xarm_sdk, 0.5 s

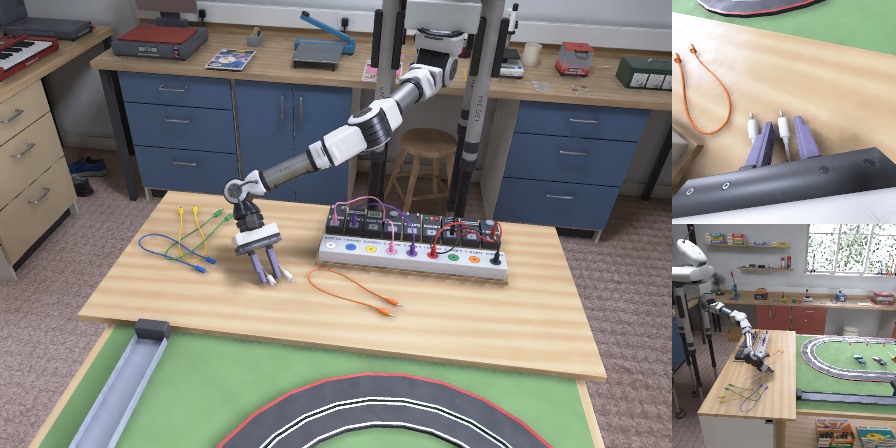R 820 -350 16, 54 47 -70, 65 -76 -1, 28. Base. Camera 1771 -43 890, -80 -12 -58, -17 99 2
arm.set_servo_cartesian([819.6, -349.7, 16.2, -179.2, -45.5, 39.9])
arm.set_gripper_position(218)
base.move(0.0, 0.0, 0.0)

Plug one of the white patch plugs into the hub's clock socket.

arm.set_servo_cartesian([819.2, -349.6, 15.9, -179.2, -45.5, 39.9])
arm.set_gripper_position(2)
